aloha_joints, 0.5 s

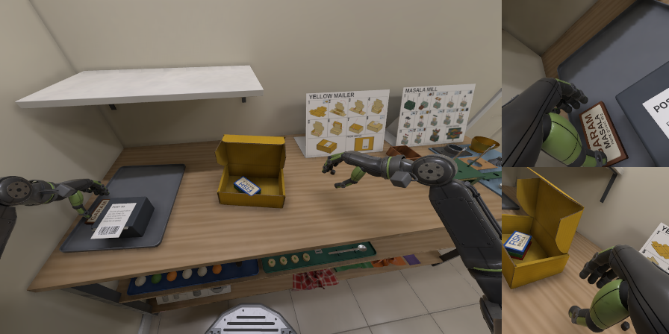R joints 18 53 0 112 83 -65 -6, 476 -262 151, 16 39 -91, 81 47 34, 42, tips 15 18 124, 22 75 125, 4 76 125, -12 75 122, -27 78 109. L joints 1 56 22 94 60 -74 -6, 440 535 56, 1 -2 -100, -100 -5 -1, 76, tips 15 -1 125, 21 -93 126, 4 -92 125, -13 -92 122, -28 -92 108. Torso joints 368. Base. Head 0 43. Camera 104 1 542, 73 0 -68, 0 -100 0
[0.022, 0.979, 0.377, 1.638, 1.042, -1.296, -0.099, 0.79, 0.015, -0.001, 0.125, 0.021, -0.093, 0.126, 0.004, -0.092, 0.125, -0.013, -0.092, 0.122, -0.028, -0.092, 0.108, 0.319, 0.918, -0.002, 1.951, 1.454, -1.141, -0.104, 0.44, 0.015, 0.018, 0.124, 0.022, 0.075, 0.125, 0.004, 0.076, 0.125, -0.012, 0.075, 0.122, -0.027, 0.078, 0.109, 0.368, 0.000, 0.000, 0.000, 0.001, 0.751]

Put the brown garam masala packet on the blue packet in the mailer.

[-0.006, 0.926, 0.351, 1.588, 1.031, -1.217, -0.176, 1.00, 0.015, 0.023, 0.116, 0.021, -0.117, 0.118, 0.004, -0.117, 0.119, -0.013, -0.118, 0.115, -0.028, -0.115, 0.095, 0.319, 0.917, -0.002, 1.951, 1.454, -1.141, -0.104, 0.44, 0.015, 0.019, 0.124, 0.022, 0.075, 0.125, 0.004, 0.076, 0.125, -0.012, 0.076, 0.122, -0.028, 0.078, 0.109, 0.368, 0.000, 0.000, 0.000, 0.001, 0.751]
